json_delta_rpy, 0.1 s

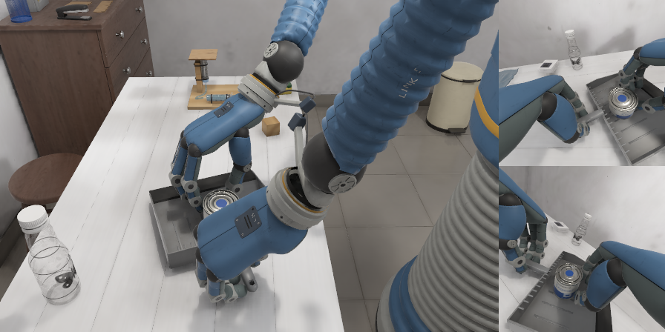R 802 155 806, 8 18 -98, 93 34 14, 32, tips 27 48 197, 36 105 199, 7 107 199, -22 105 194. L 743 322 794, -5 -34 -94, -94 -29 16, 17, tips 27 -51 198, 37 -94 200, 7 -94 199, -22 -90 194. Camera 714 852 1383, 1 -82 -58, -100 -1 -1

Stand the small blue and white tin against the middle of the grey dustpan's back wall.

{"right": {"position": {"x": -2.0, "y": 5.3, "z": -0.9}, "grip": 0.23, "thumb": {"thumb_x": -0.1, "thumb_y": -1.4, "thumb_z": -0.2}, "middle": {"middle_x": 0.0, "middle_y": 1.2, "middle_z": -0.1}, "ring": {"ring_x": 0.0, "ring_y": 1.3, "ring_z": 0.0}}, "left": {"grip": 0.01}}
